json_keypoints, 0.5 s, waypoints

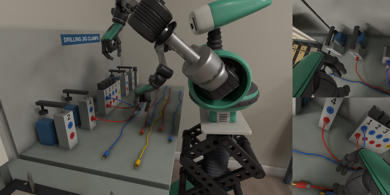R 359 37 949, 0 14 -99, 98 -21 -3, 25, tips 15 27 124, 23 67 125, 6 67 125, -10 40 66, -21 39 59. L 482 60 1216, -15 -23 -96, -69 -67 27, 24, tips 15 -27 124, 24 -67 125, 7 -67 125, -10 -41 66, -21 -39 60. Base. Camera 138 804 1310, 24 -91 -35, -97 -25 0
{"right": {"points": [359.2, 20.6, 1068.1, 337.6, 41.5, 949.9, 381.2, 32.3, 948.7], "thumb": [15.3, 27.0, 124.3], "index": [23.4, 66.6, 125.3], "middle": [6.3, 66.6, 125.1], "ring": [-9.9, 40.0, 66.2], "little": [-21.2, 39.2, 59.5]}, "left": {"points": [499.2, 87.9, 1331.1, 466.3, 45.2, 1221.6, 497.1, 74.8, 1209.8], "thumb": [15.1, -27.3, 124.4], "index": [23.6, -66.6, 125.5], "middle": [6.5, -66.7, 125.3], "ring": [-9.6, -40.5, 66.4], "little": [-21.0, -39.0, 59.7]}, "base": [0.0, 0.0, 0.000]}

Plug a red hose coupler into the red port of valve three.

{"right": {"points": [345.4, 66.5, 1041.3, 324.8, 77.9, 921.5, 369.1, 82.0, 922.6], "thumb": [15.1, 26.6, 124.2], "index": [23.2, 66.7, 125.5], "middle": [5.5, 67.2, 125.2], "ring": [-9.9, 40.0, 65.9], "little": [-21.0, 39.1, 59.4]}, "left": {"points": [499.2, 88.0, 1331.1, 466.2, 45.2, 1221.7, 497.1, 75.0, 1209.8], "thumb": [15.2, -27.1, 124.5], "index": [23.7, -66.4, 125.6], "middle": [6.6, -66.3, 125.3], "ring": [-9.7, -40.6, 66.6], "little": [-21.6, -39.0, 59.9]}, "base": [0.0, -0.1, 0.000]}
